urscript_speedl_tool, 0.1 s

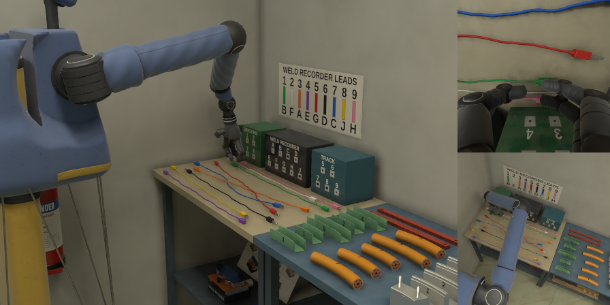R 24 702 2466, 15 99 8, -42 -1 91, 23, tips 0 -23 158, 15 22 160, -15 22 160. Base. Camera 739, 0 26 97, 100 2 0

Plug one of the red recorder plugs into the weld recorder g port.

speedl(in_tool([0.015, 0.001, 0.079, 0.01, 0.04, -0.05]), a=5)
rq_move(217)
set_thumb([0.000, 0.000, 0.000])
set_index([0.000, 0.000, 0.000])
set_middle([0.000, 0.000, 0.000])
set_base([0.000, 0.000, 0.00])
